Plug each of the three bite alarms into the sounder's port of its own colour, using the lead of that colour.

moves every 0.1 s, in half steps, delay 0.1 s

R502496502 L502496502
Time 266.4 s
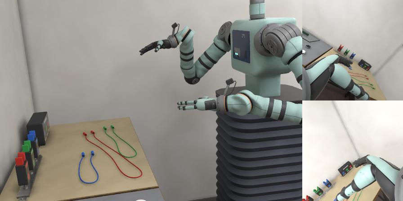C514 R493536624437535431429510570080t513490603i518589604m503590605e550579679 L531578541449514585586496552081t513510603i518411604m503411605e645581500

Lm500501500
L502498500i498500500m500516499
R502498500 Li496500500m500537488
Li496500500m501548468
Li497500500m502537463
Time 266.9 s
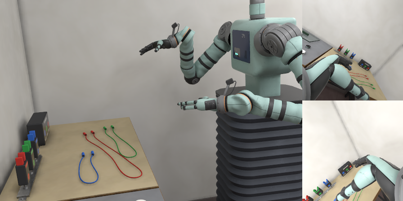C514 R493536624437535431429510570080t513490603i518589604m503590605e550579679 L531578541449514585585496552074t513510603i515411604m503436600e645581500

Lm502518471
Lm501505487
Lm500502494
Lm500500496
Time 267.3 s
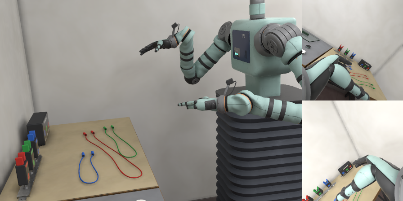C514 R493536624437535431429511570080t513490603i518589604m503590605e550579679 L531578541449514585585496552061t513510603i513411604m505464566e645581500

R502500504
R496518512502506498500
R488546526504514492500
R483578544506522488500
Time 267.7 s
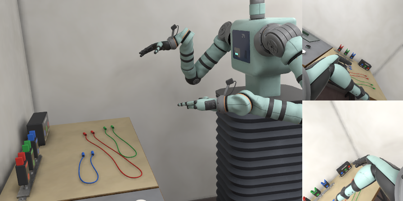C514 R492540626435537433432511572080t513490603i518589604m503590605e552580680 L531578541449514585585496552061t513511603i513411604m505463563e645581500

R487610562512530486500e574538525
R497640578518534484500e594542527 L502496502
R515664594526538482500e614538534
R541682605536536480500e630530536
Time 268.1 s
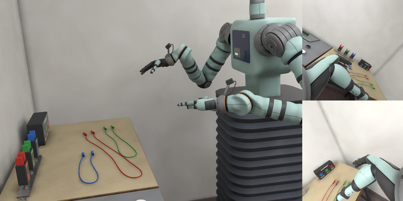C514 R489568641427551454451509587080t513490603i518589604m503590605e567587686 L531578541449514585586496552061t513511603i513411604m505463563e645581500

R575688611546530481500e646518534
R609686611554522479500e656506532
R639674602558512477500e658488526
R665656588560500473500e658468520
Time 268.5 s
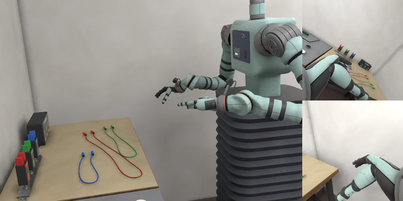C514 R508610666431572492469481593080t513490603i518589604m503590605e599591694 L531578541449514585586496552061t513511603i513411604m505463563e645581500

R683634570556486471500e650452514
R689610551550478469500e638442510
R688586532542472467500e618436504
R678564518534468466500e602432501
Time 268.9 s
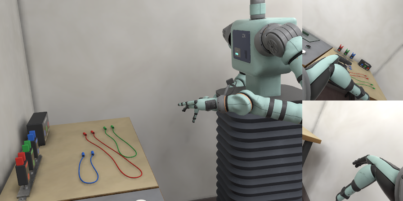C514 R549639681448584516450454574080t513490603i518589604m503590605e632581698 L532578541449514585586496552061t513511603i513411604m505463563e645581500

R656544506526470470500e580436499
R628530500518474474500e560448495
R594518497510482480500e542460497
R554508497506490488500e522476500
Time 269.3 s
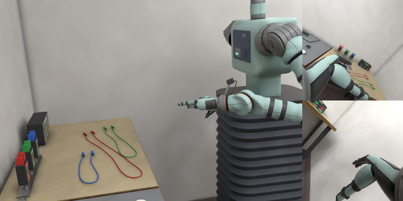C514 R583649682462590522427456552080t513490603i518589604m503590605e651567698 L532578541449514585586496552061t513511603i513411604m505463563e645581500

R520500500502496494500e508490500
hold
R496498500
hold
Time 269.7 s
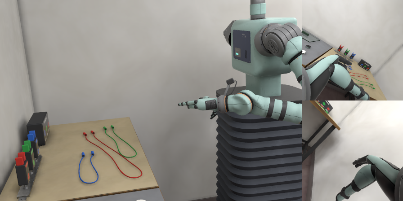C514 R588649682465591523423458549080t513490603i518589604m503590605e654564698 L532578541449514585586496552061t513511603i513411604m505463563e645581500

hold
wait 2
R496496500
hold
hold
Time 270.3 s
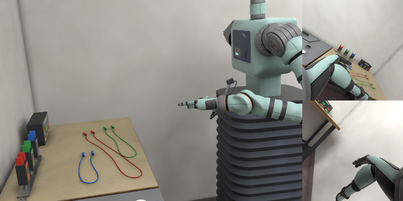C514 R587649682465591523424458549080t513490603i518589604m503590605e654564698 L532578541449514585586496552061t513511603i513411604m505463563e645581500

hold
L498500502498500500500
L494506506490506500500e490502496
L486518516476516500500e472504488
L480532526458526501500e454506483
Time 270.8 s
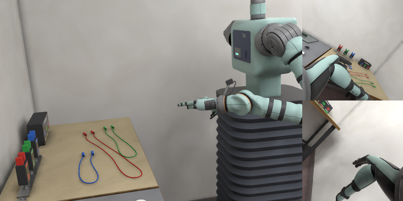C514 R587649682464591523424458549080t513490603i518589604m503590605e653564698 L531580543454522586588501547061t513511603i513411604m505463563e642582499

L478542534444538505500e440506479
L480546538434552509500e426502475
L483544538428564517500e416498471
L488536530430572525500e414492471
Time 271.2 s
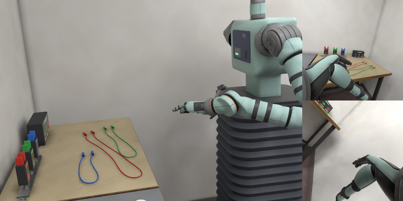C514 R587649682465591523424458549080t513490603i518589604m503590605e653564698 L528590550478555580597520513061t513511603i513411604m505463563e631583496

L494526522436574529500e416488475
L496516514446572531500e424484479
L496506506460562529500e438484483
L496500502472544522500
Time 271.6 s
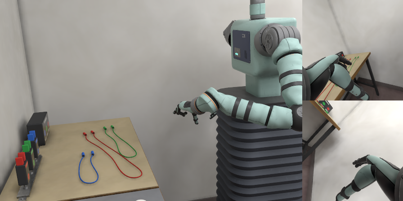C514 R587649682465591523423458549080t513490603i518589604m503590605e653564698 L527597554498584554580534451061t513511603i513411604m505463563e614581491

L498498502486524512500
L500498500496510504500
hold
hold
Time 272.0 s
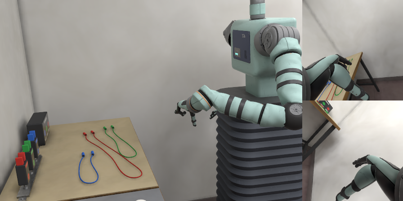C514 R587649682465591523423458549080t513490603i518589604m503590605e653564698 L527598554499589546568534435061t513511603i513411604m505463563e607579489

hold
hold
hold
L498496500
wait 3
L500498502498504502500
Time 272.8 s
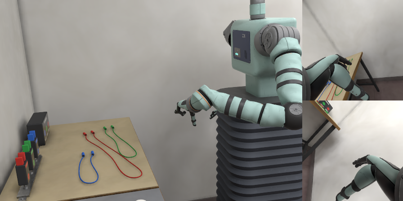C514 R587649682465591523423458549080t513490603i518589604m503590605e653564698 L527597553499589546568534435061t513511603i513411604m505463563e607578489

L498498500492514508500
L496496498484532518500e472494500
L492494498478552530500
L488488496473572542500e438482497
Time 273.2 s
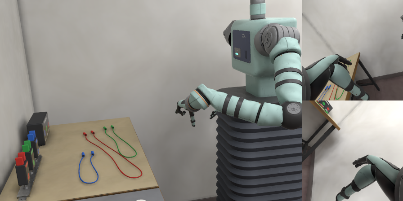C514 R587649682465591523424458549080t513490603i518589604m503590605e653564698 L527597553498592540557534425061t513511603i513411604m505463563e604578489

L484478490473588554500e428474497
L478464488479598562500
L474454490487602566500
L474450490495598564500
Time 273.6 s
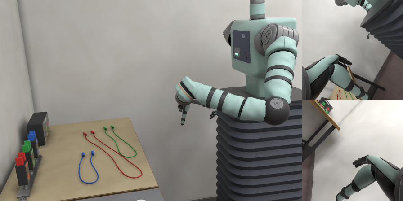C514 R587649682465591523423458549080t513490603i518589604m503590605e654564698 L523593551481594529486527405061t513511603i513411604m505463563e589572488

L476450492501586558500e442458501
L482456496505568548500e454462499
L488466498506546534500e470474502
L494482500502524518500
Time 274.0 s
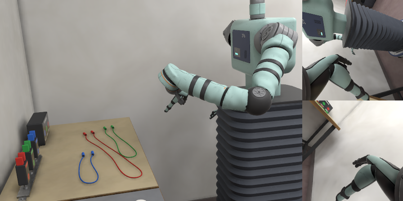C514 R587649682465591523423458549080t513490603i518589604m503590605e653564698 L517583550466581547424505435061t513511603i513411604m505463563e576564488

L498492500
hold
hold
hold
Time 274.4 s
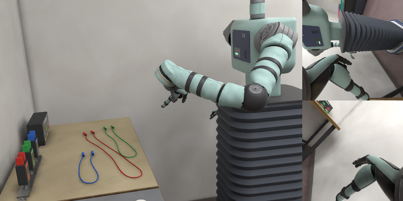C514 R587649682465591523423458549080t513490603i518589604m503590605e653564698 L516580550465578551417500444061t513511603i513411604m505463563e574562489

hold
hold
L502498500
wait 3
B504499500
B513497501
L496498502 B523495502
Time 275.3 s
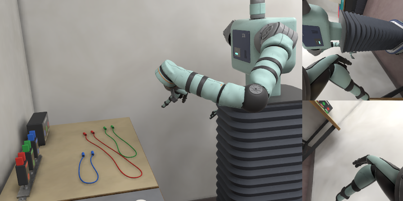C514 R587649682464591523424458549080t513490603i518589604m503590605e653564698 L516580549464578551417500443061t513511603i513411604m505463563e574562489

B532493503
B540492504
B548490504
B554488505
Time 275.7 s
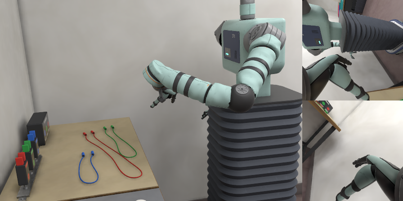C514 R572649683464591522423458548080t513490603i518589604m503590605e638564700 L503580550464578551418500443061t513511603i513411604m505463563e561562490

B559488505
B563487505
B564486506
B565487506
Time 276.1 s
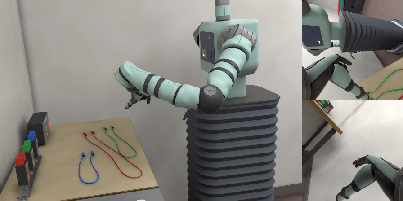C514 R545649684464591522422458547080t513490603i518589604m503590605e610564702 L477580550463578550419499441061t513511603i513411604m505463563e536562490

B564487506
B561487505
B557488505
B552489505
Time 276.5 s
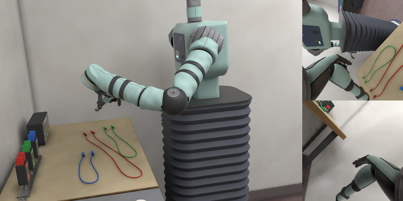C514 R514649685464591521421458546080t513490603i518589604m503590605e580564704 L448581550463578550420500440061t513511603i513411604m505463563e510562491

B545490504
B537492503
B528494502
B518496502
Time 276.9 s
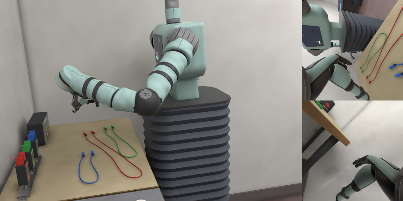C514 R491649685464591521421458545080t513490603i518589604m503590605e558564705 L428581549462578549421500439061t513511603i513411604m505463563e490562491

B509498501
hold
hold
hold
